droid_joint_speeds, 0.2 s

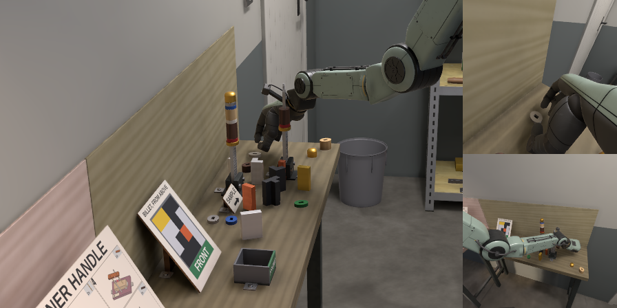R joints 64 26 52 5 -34 34, 436 -610 32, 45 -1 -89, -2 -100 -1, 21, tips 22 28 129, 23 85 131, 8 52 89, -14 48 80. Torso joints 767. Camera 732 1297 748, -11 -93 -36, -99 13 -5

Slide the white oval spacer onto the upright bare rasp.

[0.00, 0.02, -0.05, 0.00, 0.03, 0.00, 0.82, 0.000, 0.000, 0.000, 0.000, 0.000, 0.000, 0.000, 0.000, 0.000, 0.000, 0.000, 0.000, 0.000]
